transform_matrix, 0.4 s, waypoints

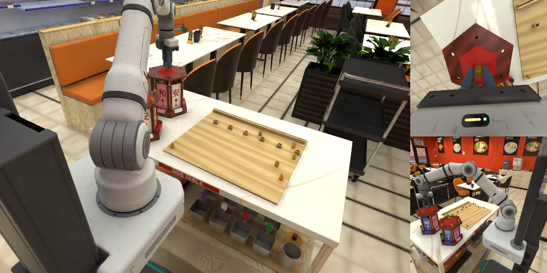R 649 292 1129, 1 0 -100, -34 -94 0, 21. Base. Camera -255 -366 1528, 73 36 -58, 48 -88 6
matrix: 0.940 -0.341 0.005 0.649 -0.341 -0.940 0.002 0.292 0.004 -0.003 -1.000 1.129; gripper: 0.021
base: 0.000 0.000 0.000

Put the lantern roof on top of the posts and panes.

matrix: 0.940 -0.341 0.005 0.651 -0.341 -0.940 0.001 0.291 0.004 -0.003 -1.000 1.111; gripper: 0.011
